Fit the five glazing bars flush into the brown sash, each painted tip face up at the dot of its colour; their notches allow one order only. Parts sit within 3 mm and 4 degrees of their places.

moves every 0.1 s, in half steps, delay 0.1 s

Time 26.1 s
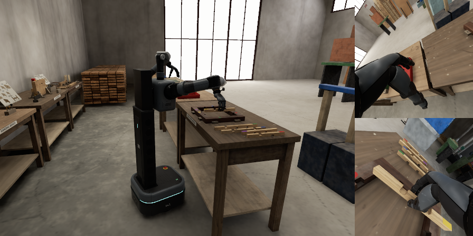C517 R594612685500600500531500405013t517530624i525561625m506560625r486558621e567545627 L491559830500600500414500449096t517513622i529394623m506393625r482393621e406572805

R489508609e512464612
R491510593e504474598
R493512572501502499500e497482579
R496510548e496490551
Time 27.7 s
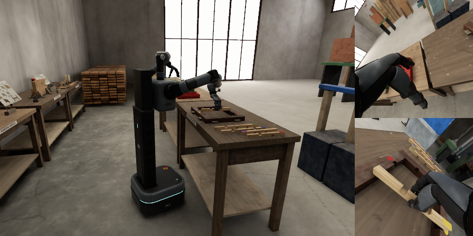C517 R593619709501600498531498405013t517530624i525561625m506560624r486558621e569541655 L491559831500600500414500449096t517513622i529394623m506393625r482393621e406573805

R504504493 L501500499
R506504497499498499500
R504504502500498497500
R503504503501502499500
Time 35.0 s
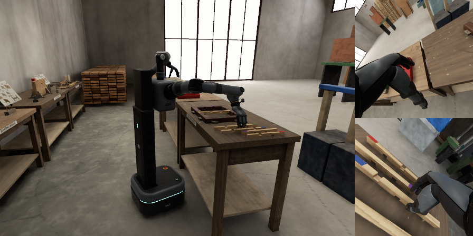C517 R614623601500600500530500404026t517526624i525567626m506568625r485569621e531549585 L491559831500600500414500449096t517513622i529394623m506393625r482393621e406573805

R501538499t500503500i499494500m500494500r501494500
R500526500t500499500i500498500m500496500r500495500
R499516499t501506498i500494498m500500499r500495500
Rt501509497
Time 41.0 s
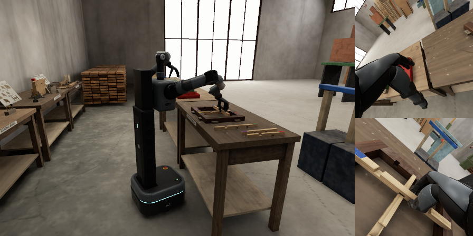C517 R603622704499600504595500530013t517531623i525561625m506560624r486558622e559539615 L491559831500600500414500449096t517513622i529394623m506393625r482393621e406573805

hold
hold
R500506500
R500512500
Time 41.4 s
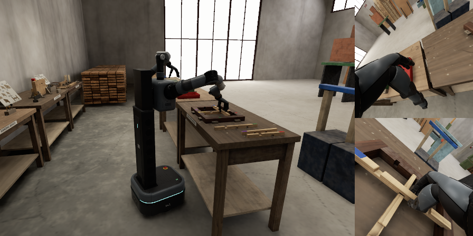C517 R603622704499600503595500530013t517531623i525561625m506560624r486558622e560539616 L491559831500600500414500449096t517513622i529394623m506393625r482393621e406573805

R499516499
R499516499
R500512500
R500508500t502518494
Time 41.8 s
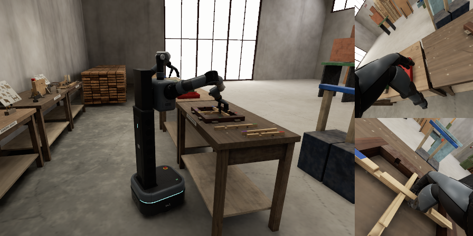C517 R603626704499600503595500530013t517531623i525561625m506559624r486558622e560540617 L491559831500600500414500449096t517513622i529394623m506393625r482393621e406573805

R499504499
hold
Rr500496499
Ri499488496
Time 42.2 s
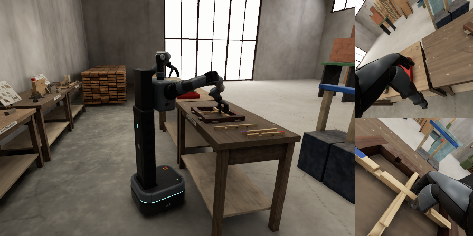C517 R603626704499600503595500530014t517530624i525561625m506560624r486558622e560540617 L491559831500600500414500449096t517513622i529394623m506393625r482393621e406573805

Rt501514496i499491497m500497499r500497499
R500500500t500505499i500497499m500499500r500499499
Rt500499500i500501500m500501500r500501500
R500498500t500499500i500501500m500501500r500501500
R500494500t500498500i500502500m500502500r500502500
R500480500499500499500t500498500i500502500m500502500r500503500
R500466497t500495500i501507500m500506500r499507500
R503454492500502500500t500490500i501511500m500512500r499510499
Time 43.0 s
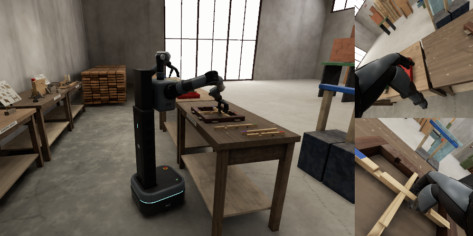C517 R603624704499600503595500530019t517527624i525564625m506563624r486561622e559539616 L491559831500600500414500449096t517513622i529394623m506393625r482393621e406573805

R506448483500506500500t500489500i501512500m500513500r499514499
R517456465500514500500t500493500r499512499e478490474
R526470446499520501500r499507500e476494468
R534484425499528501500e474504461
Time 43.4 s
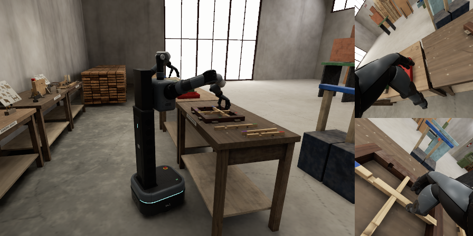C517 R606614698499600503597500523043t517517624i526577625m506576624r485576621e555537610 L491559831500600500414500449096t517513622i529394623m506393625r482393621e406573805

R540496408499534501500e472510458
R544500398499538501500
R547500395499540501500
R547500395499540501500
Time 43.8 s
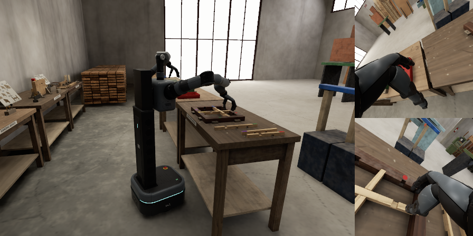C517 R614612678499600503600501497044t517516624i526577625m506577624r485577621e548540600 L491559830500600500414500449096t517513622i529394623m506393625r482393621e406573805

R547500395497540500500
R547500395497540500500
R546500394497540500500
R547500395499540499500
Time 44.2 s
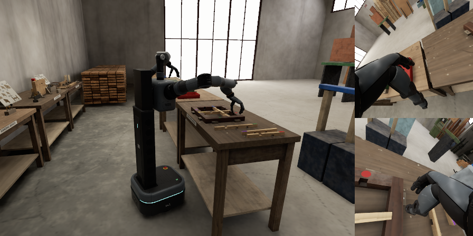C517 R625613654499600502594502466044t517516624i526577625m506577624r485577621e544543595 L491559831500600500414500449096t517513622i529394623m506393625r482393621e406573805

R546500397499540499500
R546500397497540500500
R546500397499540501500
R547500395499540501500e511494512
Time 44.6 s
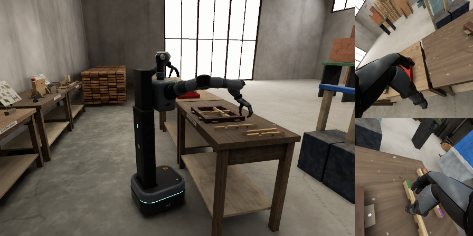C517 R635613631499600502579502439044t517516624i526577625m506577624r485577621e544544595 L491559830500600500414500449096t517513622i529394623m506393625r482393621e406573805

R547500395499540499500
R547498398499540499500
R546504397497540500500
R546512397497538500500
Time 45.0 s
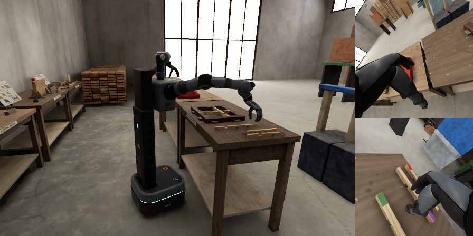C517 R645613607499600501557502418044t517516624i526577625m506577624r485577621e549544600 L491559830500600500414500449096t517513622i529394623m506393625r482393621e406573805

R543520402499536499500
R537526416499532499500
R530528433499526499500
R521522455499516499500
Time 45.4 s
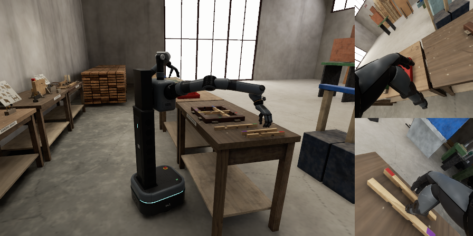C517 R653617587499600501534501406044t517516624i526577625m506577624r485577621e559550608 L491559830500600500414500449096t517513622i529394623m506393625r482393621e406573805

R511514473499510499500
R505506487
hold
hold
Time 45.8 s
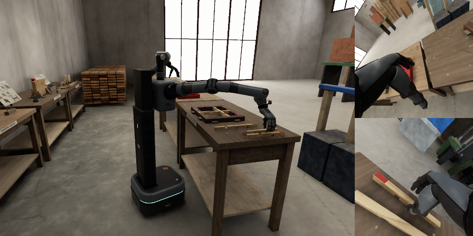C517 R656620582500600500527500404044t517516624i526577625m506577624r485577621e561553611 L491559830500600500414500449096t517513622i529394623m506393625r482393621e406573805

hold
R500510497t500505500i500496499m500497500r500497500
R499522496t500510500i499490499m500492500r501491500
R500534497t500513500i499487500m500488500r501488500
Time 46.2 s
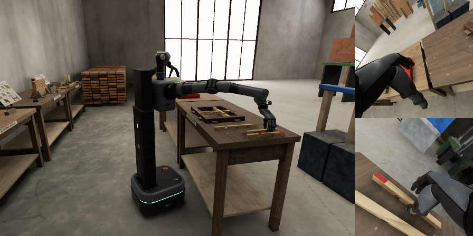C517 R656622581500600500528500404036t517521624i526573625m506573624r485574621e561554611 L491559831500600500414500449096t517513622i529394623m506393625r482393621e406573805

R502540496t500512500i499489500m500488500r501487500
R502534496500502500500i499492500m500492500
R500524500t501506498i500496499m500498499r501494500
R499514501t502516494i499491497m500497498
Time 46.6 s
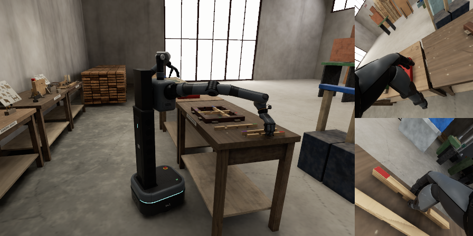C517 R656629581500600500527500404015t517531624i525563625m506562624r486561621e563558612 L491559831500600500414500449096t517513622i529394623m506393625r482393621e406573805

Rt503525490i499486495m500494497
Rt503525490i499486495r500494498
Rt503525490i499484494m500493497
hold
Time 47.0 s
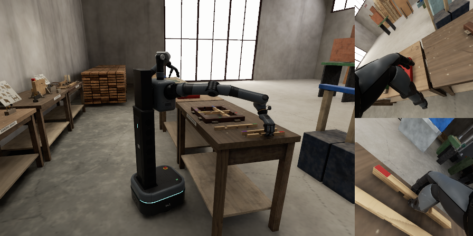C517 R656629581500600500527500404012t517533623i525562624m506562624r486560622e563558612 L491559831500600500414500449096t517513622i529394623m506393625r482393621e406573805

Rm500493498
Rm500494498
R501500499
R501492499t502524491i499485495
R500482500
R500462500
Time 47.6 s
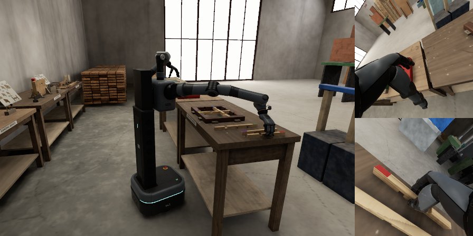C517 R656628581500600500527500404013t517533623i525562625m506561624r486560621e562557611 L491559830500600500414500449096t517513622i529394623m506393625r482393621e406573805

R500444503t502522492i499486495m500495498
R494438508
R491440517t502521492e486460494
R482454533500498500500e479458487
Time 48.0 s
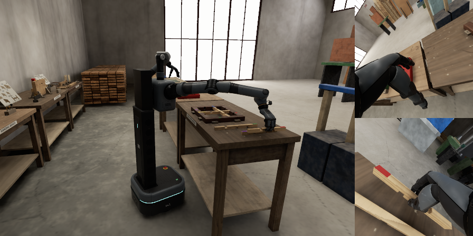C517 R655617582500600500527500404013t517533623i525562625m506561624r486560621e560550610 L491559830500600500414500449096t517513622i529394623m506393625r482393621e406573805

R471472554i499487495
R459486574
R452494589
R446498597500498500500
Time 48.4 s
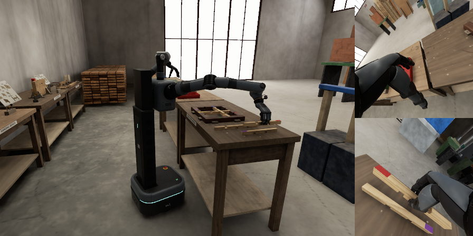C517 R648612595500600500528500404013t517533623i525562624m506561624r486560621e554544605 L491559830500600500414500449096t517513622i529394623m506393625r482393621e406573805

R441498601
R441498601
R443500603
R443502603
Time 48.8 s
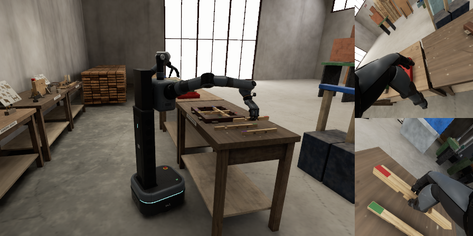C517 R636612618501600500529500404013t517533623i525562624m506561624r486560621e551542603 L491559830500600500414500449096t517513622i529394623m506393625r482393621e406573805

R443500603500498503500e511484520
R443500606
R443500606
R443502603
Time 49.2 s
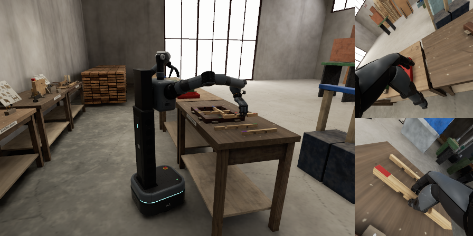C517 R623612641501600500529500404013t517533623i525562624m506561624r486560621e554539608 L491559830500600500414500449096t517513622i529394623m506393625r482393621e406573805

R443502603500498500500
R443500603e524484552
R441500601e525484559
R444504599501498501500e525488562
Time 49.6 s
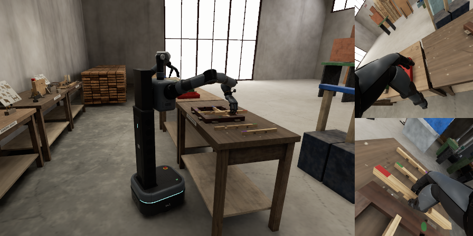C517 R611612664501600500530499405013t517533623i525562624m506561624r486560621e559536619 L491559830500600500414500449096t517513622i529394623m506393625r482393621e406573805

R446510594i499486495r500494497
R455512581
R464512564
R477510543
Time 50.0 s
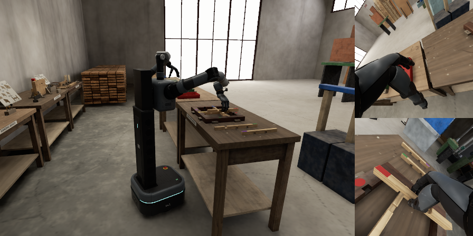C517 R600614683501600500531500405013t517533623i525562624m506561624r486559621e564535632 L491559831500600500414500449096t517513622i529394623m506393625r482393621e406573805

R486506526m500496499r500496498
R494502511
hold
hold
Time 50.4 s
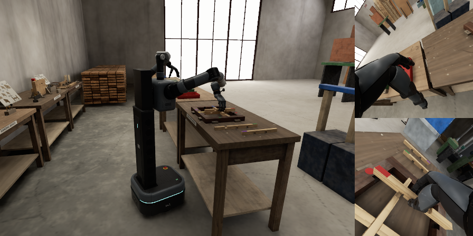C517 R598615688501600500531500405013t517533623i525562624m506561624r486559621e565535635 L491559831500600500414500449096t517513622i529394623m506393625r482393621e406573805

R499506501
R497514503497500500500
R499518501496502501500
R499516501497502500500
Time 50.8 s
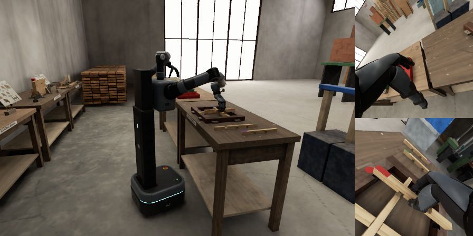C517 R597617688501600499531499405013t517533623i525562624m506561624r486559621e566536636 L491559830500600500414500449096t517513622i529394623m506393625r482393621e406573805

R499514499
R502510496
R503506494
R504504496t501521492r500496498
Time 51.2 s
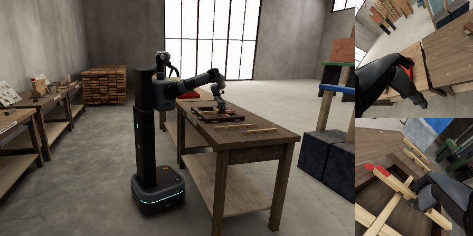C517 R598620688501600498530498405013t517533623i525562624m506561624r486559621e566537637 L491559831500600500414500449096t517513622i529394623m506393625r482393621e406573805

R504504499
R504502502499500499500
R501502504500502497500
R500504506
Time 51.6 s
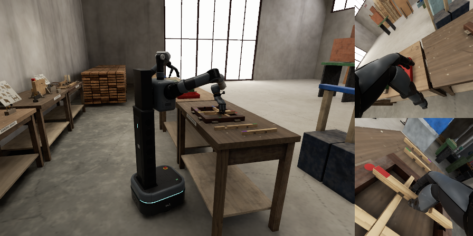C517 R598621688501600498530498405013t516533623i525562624m506561624r486560620e567538638 L491559831500600500414500449096t517513622i529394623m506393625r482393621e406573805

R500508503
R499510499t502520493r500497499
hold
hold
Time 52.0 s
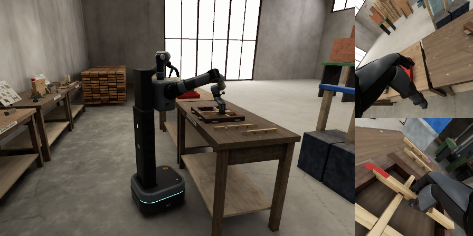C517 R598622688502600498529498404013t517533623i525562624m506561624r486560620e567538638 L491559831500600500414500449096t517513622i529394623m506393625r482393621e406573805

R500500500500500497500
hold
hold
R500498500
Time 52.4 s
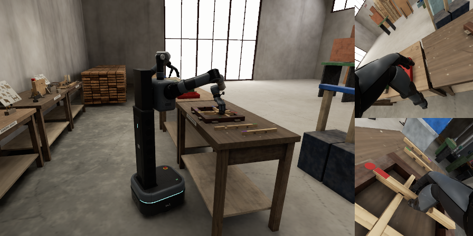C517 R598622688503600498529498404013t516532623i525562624m506561624r486560620e567538638 L491559831500600500414500449096t517513622i529394623m506393625r482393621e406573805

R500496500
R499496501
R498498504500502500500
R499500501
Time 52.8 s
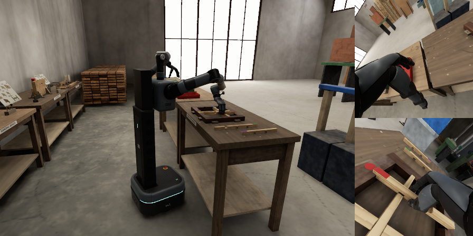C517 R598622689503600498529498404013t517533623i525562624m506561624r486560620e567538638 L491559830500600500414500449096t517513622i529394623m506393625r482393621e406573805

R500502497500498500500
R500504497
R501504499
hold
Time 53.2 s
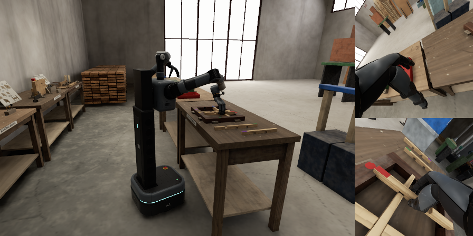C517 R598623689503600498530498404013t517532623i525562624m506561624r486560620e567538638 L491559831500600500414500449096t517513622i529394623m506393625r482393621e406573805

hold
R500500500
hold
R500502500
R500506500
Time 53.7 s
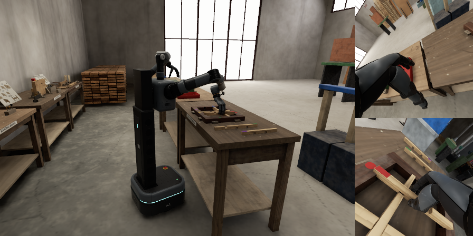C517 R598623689503600498529498404013t517532623i525562624m506561624r486560620e567539638 L491559831500600500414500449096t517513622i529394623m506393625r482393621e406573805

R500512500
R500516500
R500516500
R499510499
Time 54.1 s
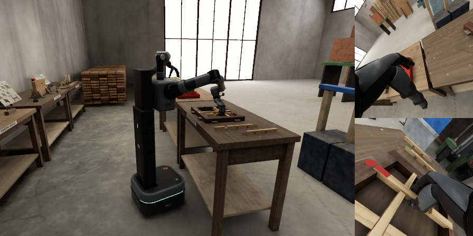C517 R598626689503600498530498404013t517533623i525562624m506561624r486560620e568540639 L491559831500600500414500449096t517513622i529394623m506393625r482393621e406573805

R499506499
R500504500
hold
hold
Rt501516495i499489496m500496498r500498499
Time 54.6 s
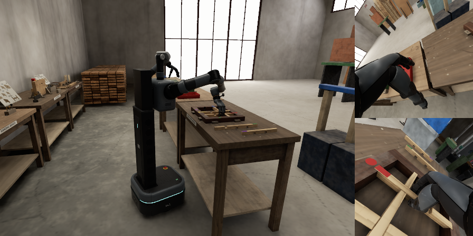C517 R598626689503600498530498404014t517532623i525562624m506561624r486560620e568540639 L491559831500600500414500449096t517513622i529394623m506393625r482393621e406573805

R499502499t500505499i500496499m500499500r500499500
R500500500t500499500i500501500m500501500r500501500
R500496500t500499500i500501500m500502500
R500482500t500499500i500502500m500502500r500502500e494486500
R500466497t500498500i500502500m500503500r500503500
R503452492t500494500i501506500m500506500r499507500
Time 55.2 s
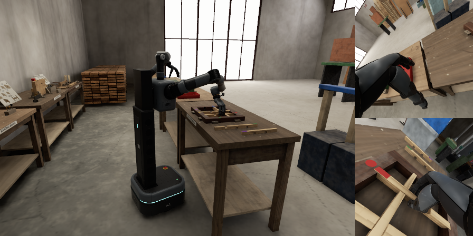C517 R598623688503600498530498405018t517530623i525565625m506564624r486562620e567538638 L491559831500600500414500449096t517513622i529394623m506393625r482393621e406573805

R508446482t500489500i501511500m500511500r499510500
R515456464t500489500i501510500m500511500r499510500
R524470444r499509500
R535486423
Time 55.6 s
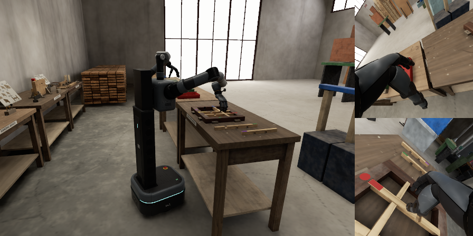C517 R601613681503600499530498405041t516518623i526576625m506576624r485574621e563535630 L491559831500600500414500449096t517513622i529394623m506393625r482393621e406573805

R544494407501500501500i500501500
R546498397
R547500393
R547502393500500500500e467510438
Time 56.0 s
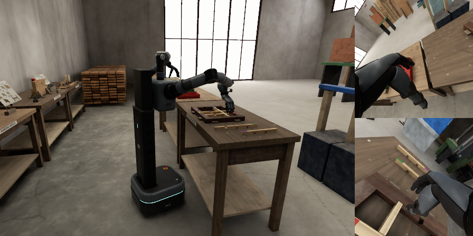C517 R611613659502600499530499405043t516517623i526577625m506577624r485577621e557537613 L491559830500600500414500449096t517513622i529394623m506393625r482393621e406573805

R549504394501500501500e468510448
R547510395
R544516401
R538524415500500500500
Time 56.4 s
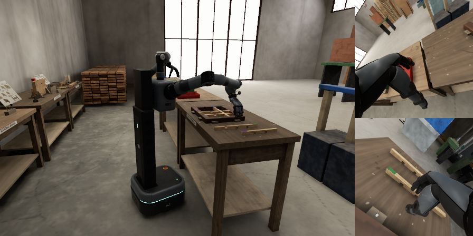C517 R621615636500600500530500405043t516517623i526577625m506577624r485577621e551540603 L491559830500600500414500449096t517513622i529394623m506393625r482393621e406573805

R530528433
R520520454
R512512472
R505506487500500500500
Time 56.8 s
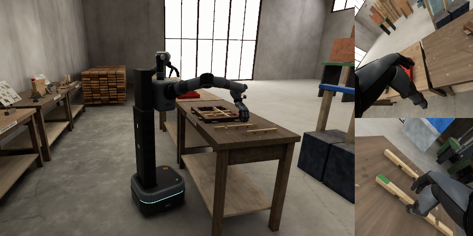C517 R626619624500600500530500405043t516517623i526577625m506577624r485577621e549542600 L491559830500600500414500449096t517513622i529394623m506393625r482393621e406573805

hold
hold
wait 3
R500498503
hold
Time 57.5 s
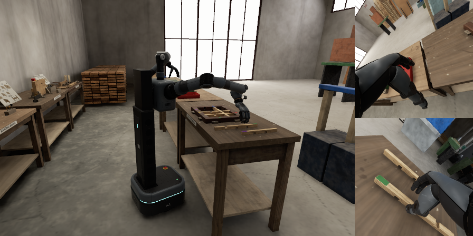C517 R626620624500600500530500405043t516517623i526577625m506577624r485577621e549542600 L491559831500600500414500449096t517513622i529394623m506393625r482393621e406573805

hold
hold
R501510499t500506500i499494500m500495500r500495500
R500522497t500511500i499489500m500489500r501489500
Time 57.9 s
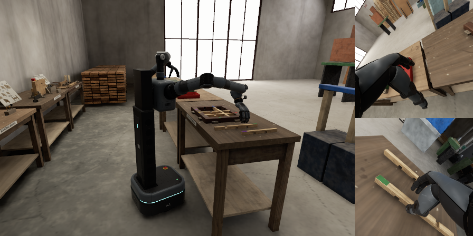C517 R626620624500600500530500405041t516518623i526575625m506576624r485576621e550543600 L491559831500600500414500449096t517513622i529394623m506393625r482393621e406573805

R500536497t500512500i499488500m500488500r501489500
R500544497t500510500i499488500m500488500r501489500
R501536499t500509500i499494500m500495500
R500524500t500502500i500497500m500495500
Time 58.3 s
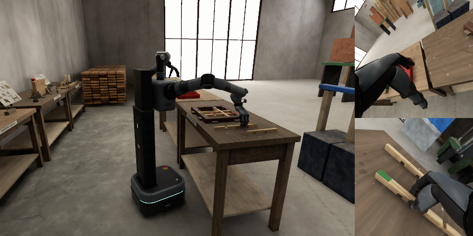C517 R626628624500600500530500405016t516530624i525562625m506562625r486562621e552544602 L491559831500600500414500449096t517513622i529394623m506393625r482393621e406573805

R500514500t501503499i500496499m500499500r501494500
Rt502513495i499490496m500496498
Rt503523491i499485494m500495497
Ri499487495r500497499
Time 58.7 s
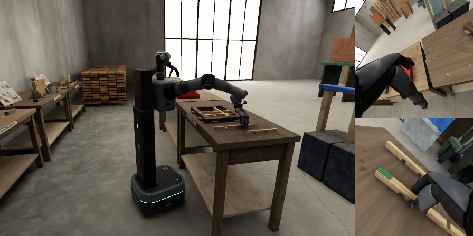C517 R626630624500600500530500405013t517531623i525561624m506560624r486558621e552544602 L491559831500600500414500449096t517513622i529394623m506393625r482393621e406573805

Rt503524491i499486495m500495498r500496498
Rt503524491i499485495r500495498
hold
R500498500t503523491r500496498
R500490500t502522492i499486495
